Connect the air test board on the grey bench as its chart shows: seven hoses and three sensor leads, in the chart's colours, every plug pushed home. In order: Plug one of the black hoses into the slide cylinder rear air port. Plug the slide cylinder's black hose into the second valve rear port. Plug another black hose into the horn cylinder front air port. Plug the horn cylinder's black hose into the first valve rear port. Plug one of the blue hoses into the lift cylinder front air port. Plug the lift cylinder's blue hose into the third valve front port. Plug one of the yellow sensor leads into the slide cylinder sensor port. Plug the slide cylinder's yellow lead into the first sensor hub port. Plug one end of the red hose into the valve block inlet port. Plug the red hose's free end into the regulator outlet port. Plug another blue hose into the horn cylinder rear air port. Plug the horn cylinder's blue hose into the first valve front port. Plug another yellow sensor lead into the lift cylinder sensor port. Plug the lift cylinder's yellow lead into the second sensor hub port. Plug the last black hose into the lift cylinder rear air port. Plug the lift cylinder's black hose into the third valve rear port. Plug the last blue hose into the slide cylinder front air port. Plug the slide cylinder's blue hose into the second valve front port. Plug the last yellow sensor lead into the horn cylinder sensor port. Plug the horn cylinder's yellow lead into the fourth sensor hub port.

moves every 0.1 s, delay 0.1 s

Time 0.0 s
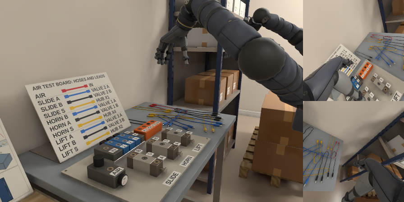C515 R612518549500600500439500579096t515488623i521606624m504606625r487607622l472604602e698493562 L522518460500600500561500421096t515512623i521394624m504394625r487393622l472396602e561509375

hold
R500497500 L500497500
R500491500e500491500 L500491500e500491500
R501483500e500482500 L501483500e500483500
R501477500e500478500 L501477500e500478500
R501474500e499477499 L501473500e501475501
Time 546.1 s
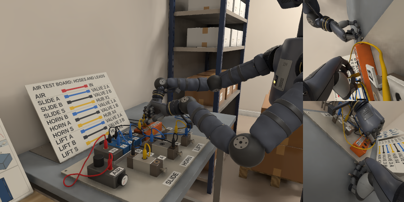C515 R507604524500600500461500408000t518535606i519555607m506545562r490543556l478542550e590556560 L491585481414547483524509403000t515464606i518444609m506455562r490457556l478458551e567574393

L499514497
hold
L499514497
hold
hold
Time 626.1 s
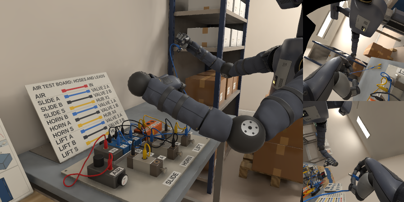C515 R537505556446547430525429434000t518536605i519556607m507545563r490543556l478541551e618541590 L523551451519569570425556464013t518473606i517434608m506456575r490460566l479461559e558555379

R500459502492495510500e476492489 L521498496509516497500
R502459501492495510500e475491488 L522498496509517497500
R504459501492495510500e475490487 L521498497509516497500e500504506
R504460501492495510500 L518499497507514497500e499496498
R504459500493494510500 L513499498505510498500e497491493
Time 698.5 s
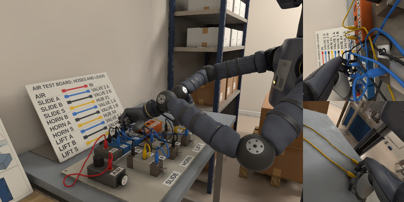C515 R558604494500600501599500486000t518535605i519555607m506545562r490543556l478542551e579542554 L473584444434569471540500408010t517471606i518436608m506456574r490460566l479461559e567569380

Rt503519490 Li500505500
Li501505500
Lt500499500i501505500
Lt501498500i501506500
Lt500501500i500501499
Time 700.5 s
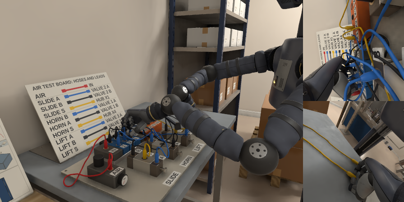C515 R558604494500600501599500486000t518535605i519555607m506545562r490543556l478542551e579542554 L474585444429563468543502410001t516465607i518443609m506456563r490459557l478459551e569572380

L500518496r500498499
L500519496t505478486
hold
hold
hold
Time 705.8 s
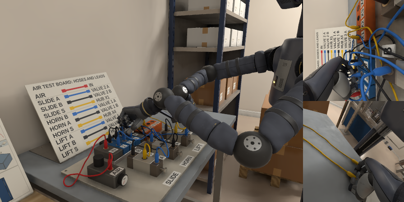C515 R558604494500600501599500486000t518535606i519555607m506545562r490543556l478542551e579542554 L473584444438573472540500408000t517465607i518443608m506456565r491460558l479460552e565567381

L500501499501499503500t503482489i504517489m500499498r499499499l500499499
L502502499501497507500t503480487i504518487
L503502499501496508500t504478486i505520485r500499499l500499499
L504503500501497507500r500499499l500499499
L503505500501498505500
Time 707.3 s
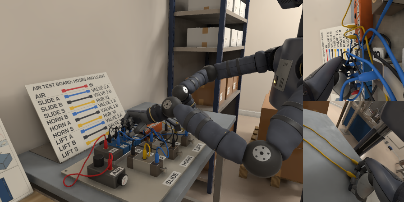C515 R559604494500600501599501486000t518535606i519555607m506545562r490543556l478542551e579542554 L474585443429564471544509411000t514463605i518442609m506455563r490457556l478458550e571573380

L500517498497500496500
L499517499495500496500
L499517499
L500515498
hold
L500516497
hold
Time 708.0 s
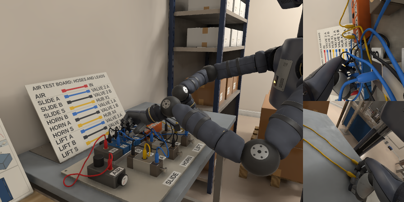C515 R559604494500600501599501486000t518535606i519555607m506545562r490543556l478542551e579542554 L474586443430564469544506411000t514463605i518442609m506455563r490457556l478458550e570573381

hold
L501509498
L501503498
L500499500
L500497501
L500497501
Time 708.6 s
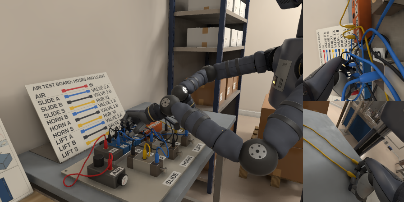C515 R558604494500600501599500486000t518535606i519555607m506545562r490543556l478542551e579542554 L474586443431565469545504411000t515463606i518442609m506455563r490457556l478458550e570572381

hold
hold
L501498501500500500500
Rt503518492i505480483
L501500501
L501501501i505521484
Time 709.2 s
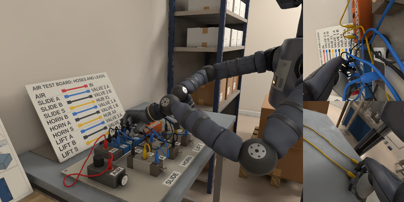C515 R558604494500600501599500486000t518535606i519555607m506545562r490543556l478542551e579542554 L473586443431565468545503411000t516463606i518443609m506455563r490457556l478458550e569572381

L501502501t504485491i504515489m500501502r500501502l500501501
Lt503497499i501503496m500502507r500503506l501501503
Lt502507501i500494498m500500508r500503509l501503506
Lt502509502i499492499m500500510l501502507
L500501500t501510502i499492500m500500508
Lt500504500i499494501r500500502
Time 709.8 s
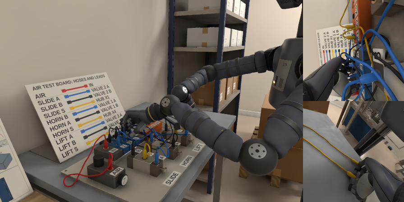C515 R558604494500600501599500486000t518535606i519555607m506545562r490543556l478542551e579542554 L474586444431565468545504411006t517468607i518438607m506456571r490460564l479461556e570572381

Lt500500499i499496500m499500503l500500502
R500499500 L499500500500500499500r500500501
R500486500499503499500 L502498502502500495500
R499470501499507497500 L504495503504500491500
R497462502498510495500e500482509 L505493503505500488500i500499501m500499500
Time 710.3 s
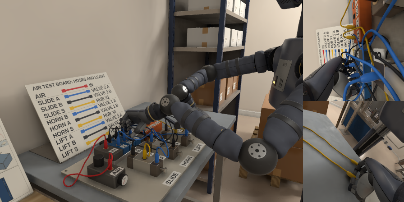C515 R558601494500600500599500484000t518535606i519555607m506545562r490543556l478542551e579541555 L474586444433568469545503411012t518471607i517433607m506457576r490460566l479461560e569572381

R497461502498513494500 L506492503506500487500i500500501
R496467505498515494500 L507490505507500486500m500500499
R497476510498516493500 L509488507507500485500i500501500m500500498
R497480514497517493500 L511479512507500485500
R498482516497518493500 L513470516507502486500t500501500i500500499
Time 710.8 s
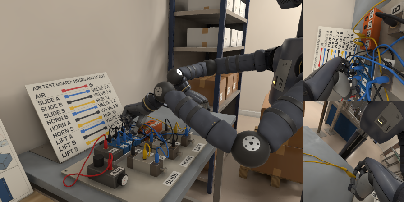C515 R557583496511599495591488460000t519535607i519555607m506545562r490543556l478542551e581534561 L479582446453585478545503411012t518471607i517433608m506456575r490460566l479461560e564567383

R499482517498518492500 L513461515504507491500
R499482516498517492500 L511455511501512497500
R499482516497517493500 L508454508500516502500
R499482516497517493500e517493520 L507455507499517505500
R499482517498517493500 L506456507499517506500
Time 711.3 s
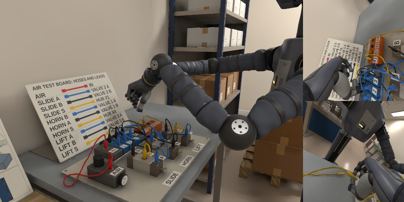C515 R556572505521597485570474433000t519535607i519555607m506545562r490543556l478542551e589533572 L485561454461591490530503405013t518472607i517433607m506456574r490460566l479461560e556556387

R499481516498517493500t502519490 L506457507499517506500
R499482515497517493500 L507461507498517506500
R498483515497517493500 L508466507498517507500
R498483514498517492500 L509474508499516506500
R497483512498518492500 L510481509499516506500
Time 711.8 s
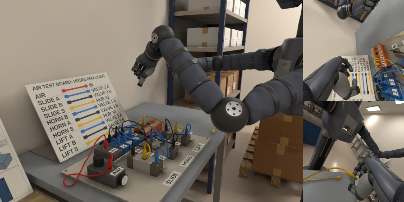C515 R556562513526592472540463416000t519535607i519555607m506545562r490543556l478542551e599530581 L489538458448586503497501400013t518472607i517433607m506456574r490460566l479461560e551545388

R496485511497518493500 L511488510499517506500
R496486510497517493500e517494512 L511493511499517506500
R495486508497517493500 L511495511499517506500
R494486507497517493500 L512496511498517506500
R493486506496516492500 L512496511498517506500
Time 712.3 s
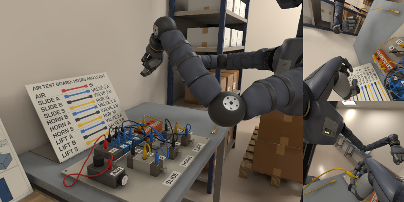C515 R554553519527587458505455411000t519535607i519555607m506545562r490543556l478542551e608528588 L494531464442579519465497406013t518472607i517433607m506456574r490460566l479461560e550543391

R492487505494515491500 L512496511499517506500
R490488504492515491500e509512503 L511496511499517506500
R489488502491514490500e508518501 L511496511499517506500
R488489501490512490500e505518499 L511495511498517506500
R487489499489511491500e502519497 L511495511498516506500
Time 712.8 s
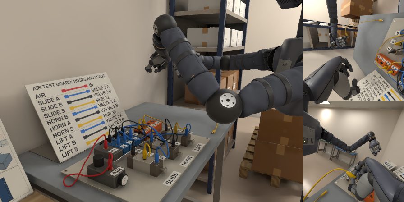C515 R549545520527575440471447420000t519535607i519555607m506545562r490543556l478542551e614532591 L501528471442573536438488423013t518472607i517433607m506456574r490460566l479461560e549541394

R486490498488510490500e502523495 L511496511499516506500
R485491497487510490500e500524493 L511496511499517506500
R485492495486509491500e500525492 L511495510498517506500
R485493494486509491500e499526490 L511495511498517506500
R484493493486510490500e500526489 L511495512499517506500
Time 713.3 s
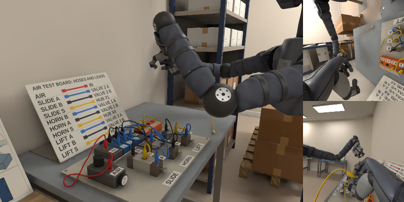C515 R541539518525554420447438442000t519535607i519555607m506545562r490543556l478542551e614544587 L507526478447567552418477447013t518472607i517433607m506456574r490460566l479461560e547538399

R484493492487510490500e500526488 L510495511499517506500
R484494491487509491500e499527486 L510496511498517506500
R484494491486509491500e499528484 L511495511498516506500e497488508
R484494491486509490500e500527482 L511494511499516506500e497484504
R484493491487509490500e500526481 L510495512499517506500e498485507
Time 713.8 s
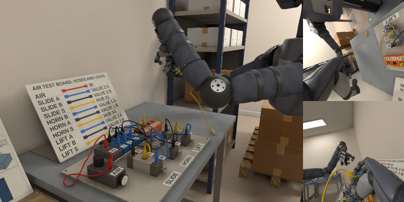C515 R531534514517527405427438470000t519535607i519555607m506545562r490543556l478542551e614559580 L514523485459563566409466476013t518472607i517433607m506456574r490460566l479461560e546533405

R485493491487510491500e501526480 L510495516499517506500e498484512
R485493491487510491500e502522483 L510496522498515506500e498481514
R487494493488508492500 L507497528499509504500e498477514
R490495494490506494500t501519490i505481484 L503499529500503501500e499478511
R495497496495504496500e501507493 L501500518500501500500
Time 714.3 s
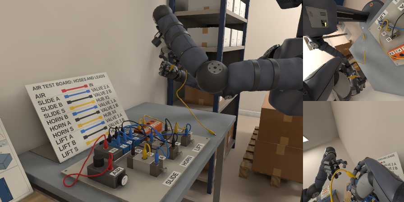C515 R522530509503500400415448497000t519535607i519555607m506545562r490543556l478542551e614570571 L519521496472561574410456502013t518472607i517433607m506456574r490460566l479461560e545523411

Re501504496 L500500505
hold
hold
R500500500
hold
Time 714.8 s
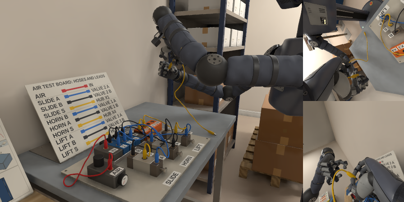C515 R521529508499496400413451503000t518535607i519555607m506545562r490543556l478542551e614572569 L520521501473561574410456503013t518472607i517433607m506456574r490460566l479461560e545520413

R501500500
R502499500
R502499501
hold
hold
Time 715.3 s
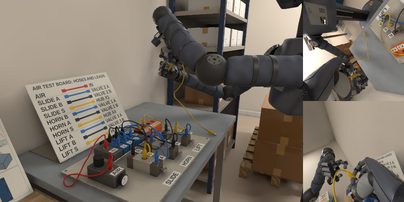C515 R521529508499496400413451503000t518535607i519555607m506545562r490543556l478542551e615572569 L520521501473561574410456503013t518472607i517433607m506456574r490460566l479461560e545520413

hold
hold
hold
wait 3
L505506507501500502500e499499498
L509511515501500503500e500500497
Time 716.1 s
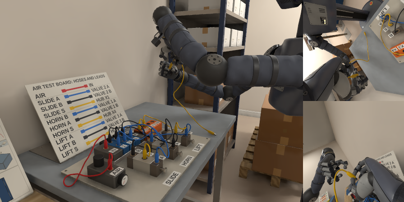C515 R521529508499496400413451503000t518535607i519555607m506545562r490543556l478542551e615572569 L520521501473561574410456503013t518472607i517433607m506456574r490460566l479461560e545520413

L510512521500500503500
L509510523501500502500
L506506521501500501500
L502502516
L500499509
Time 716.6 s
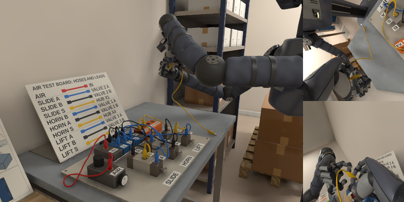C515 R521529509499496400413451503000t518535606i519555607m506545562r490543556l478542551e615572569 L524526511470559575412452502013t518472607i517433607m506456574r490460566l479461560e545521416

hold
hold
hold
Lm501500500
hold
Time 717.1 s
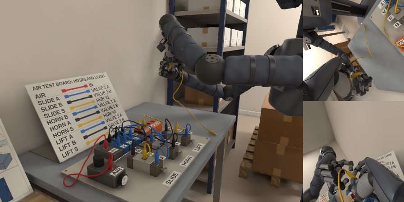C515 R521529508499496400413451503000t518535606i519555607m506545562r490543556l478542551e615572569 L524526513470559575412452502013t518472607i517433607m506456574r490460566l479461560e545520419

hold
hold
hold
hold
Lm499501501
hold
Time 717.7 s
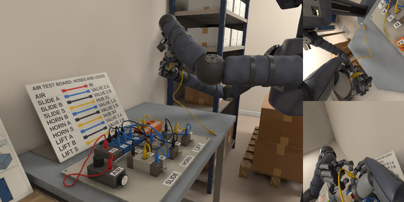C515 R521529508499496400413451503000t518535606i519555607m506545562r490543556l478542551e615572569 L524526513470559575412452502013t518472607i517433607m507456574r490460566l479461560e545520418

hold
hold
hold
Lm500499500
hold
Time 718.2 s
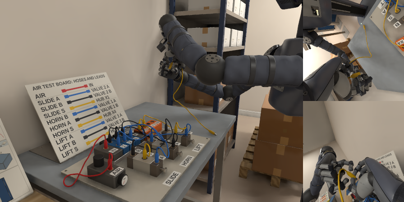C515 R521529508499496400413451503000t518535606i519555607m506545562r490543556l478542551e615572569 L524526513470559575412452502013t518472607i517433607m506457575r490460566l479461560e545520418

Lm500499499
hold
hold
hold
hold
hold
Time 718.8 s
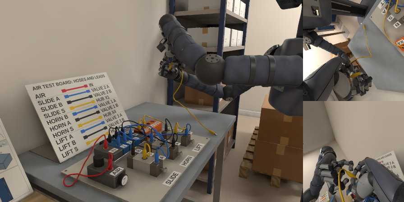C515 R521529508499496400413451503000t518535606i519555607m506545562r490543556l478542551e615572569 L524526513470559575412452502013t518472607i517433607m506456574r490460566l479461560e545520418

Lm501500501
hold
hold
hold
hold
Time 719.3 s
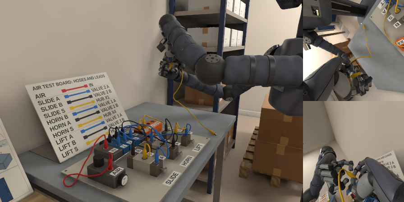C515 R521529508499496400413451503000t518535606i519555607m506545562r490543556l478542551e615572569 L524526513470559575412452502013t518472607i517433607m507456574r490460566l479461560e545520418

Lm499500500
hold
hold
hold
hold
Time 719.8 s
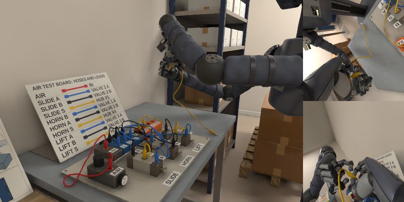C515 R521529508499496400413451503000t518535606i519555607m506545562r490543556l478542551e615572569 L524526513470559575412452502013t518472607i517433607m506456574r490460566l479461560e545520418

hold
hold
hold
Lm500501500
hold
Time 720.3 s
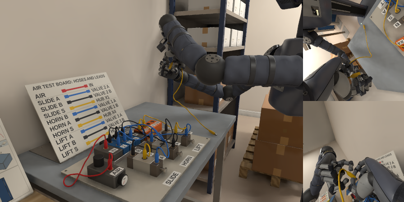C515 R521529508499496400413451503000t518535606i519555607m506545562r490543556l478542551e615572569 L524526513470559575412452502013t518472607i517433607m506456574r490460566l479461560e545520418

hold
hold
hold
Lm500499500
Lt500496500i500504501
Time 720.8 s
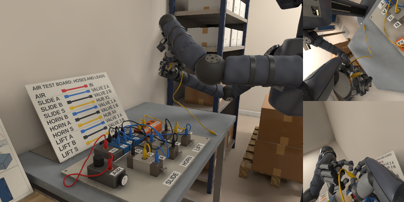C515 R521529508499496400413451503000t518535606i519555607m506545562r490543556l478542551e615572569 L524526514470559575412452502013t518472607i517433607m506457574r490460566l479461560e545520418

Lt500495500
Li501505500
Rt502519489i505481485 Li501506500
Li501506500
Lt500503500i500505500
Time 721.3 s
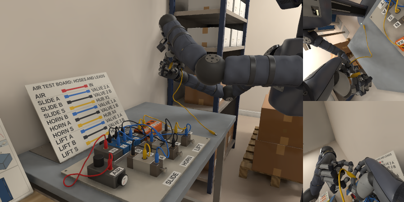C515 R521529508499496400413451503000t518535606i519555607m506545562r490543556l478542551e615572569 L524526514470559575412452502006t518468607i518438608m506456574r490460566l479461560e545520418

Lt500504500i501506500
Li501506500
Lt500496499i500504498
Lt501486494i502510492m500500497r500500498l500499498
R501500499 Lt502479489i503517487r500500497l501500497
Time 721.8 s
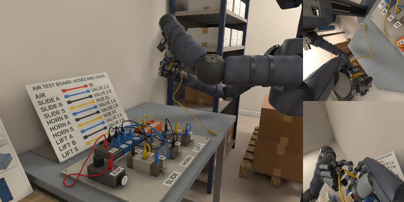C515 R521529509499496400413451503000t518535606i519555607m506545562r490543556l478542551e614572569 L524526514470559575412452502005t517470607i519445609m506456574r490460566l479461560e545520418

Lt503478488i504519486m500500497l501500497
Rt502514493i504484489 Lm500500497r500500497l501499497
Rt501505498i501494497 Lt502482490i503519487m500500497r500500497l501500497
Rt500499500i500501500 Lt502486493i503516490m500500497l500500498
Rt500498500i500502500 Lt501489494i502513492m500500497r500500497l500500498
